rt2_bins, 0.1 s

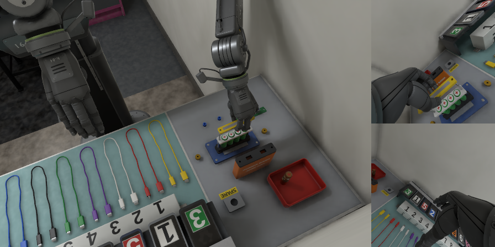R 468 75 379, 0 0 -100, 100 0 0, 81, tips 13 -10 103, 18 89 104, 3 90 105, -11 90 102, -24 88 86. L 493 392 139, -1 0 -100, -100 0 1, 13, tips 13 -27 104, 20 -53 105, 4 -52 105, -8 -35 47, -18 -35 43. Base. Camera 805 147 774, -50 16 -85, 39 92 -6

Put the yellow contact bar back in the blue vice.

0 128 128 128 128 128 128 0 128 128 128 128 128 128 128 128 128 128 128 128 128 128 128 128 128 126 128 127 127 255 128 128 128 128 128 128 128 128 128 128 128 128 128 128 128 128 128 128
